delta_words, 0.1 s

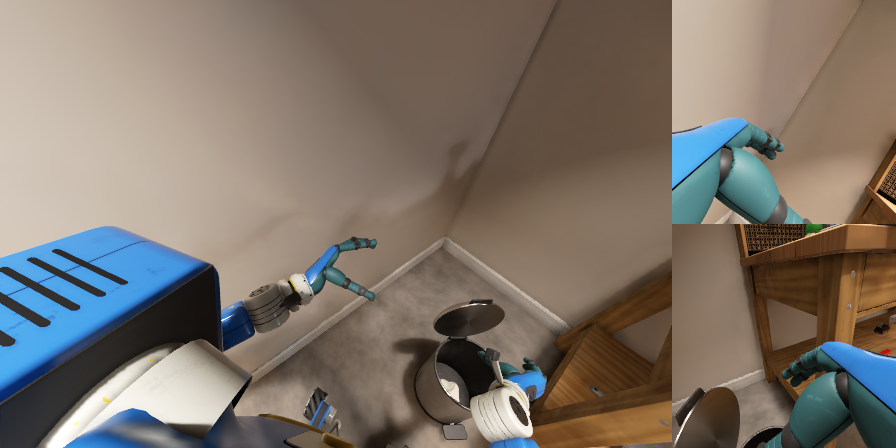R 423 680 188, 14 71 69, 98 0 -20, 90, tips 15 -6 124, 21 99 126, 4 99 125. L 73 444 300, 99 15 -7, -11 22 -97, 96, tips 15 12 123, 21 -106 124, 4 -106 125. Base. Head 29 46. Camera 1389, 0 72 70, 100 0 0

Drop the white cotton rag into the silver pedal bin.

R left 4 up 9 near 1 tipaway 0 close 1t500500500i500501500m500500500 L right 0 B500500500 E499500
